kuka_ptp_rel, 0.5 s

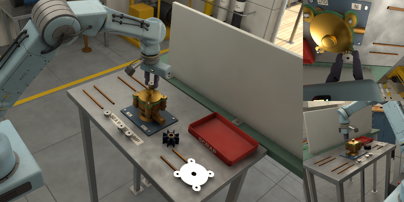R joints 30 37 30 83 -41 76 -37, 613 -113 117, 0 0 -100, -32 95 0, 25. Torso joints 478. Base. Camera 31 -811 717, 52 61 -60, 78 -63 4

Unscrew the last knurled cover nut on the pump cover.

PTP_REL {A1 7.14, A2 1.95, A3 10.69, A4 1.07, A5 -8.07, A6 2.38, A7 -53.26}
GRIP(15.4)
